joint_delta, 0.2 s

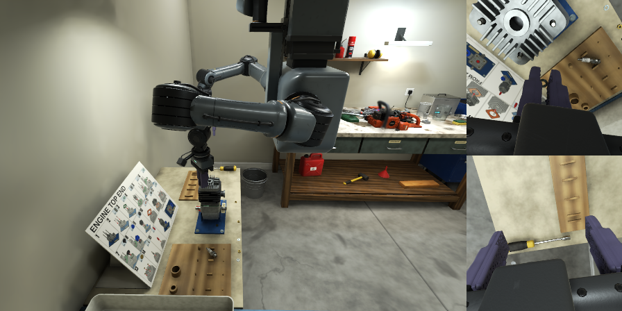R joints 120 71 -123 119 -71 16 48, 400 -325 302, 0 26 -97, 100 0 0, 94. L joints 103 19 -111 120 -70 3 45, 359 62 243, 0 0 -100, -59 81 0, 11. Torso joints 721. Base. Camera 228 833 772, 1 -89 -46, -100 -2 0

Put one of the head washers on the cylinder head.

R500500500500501500501500 L497452509462499513468497
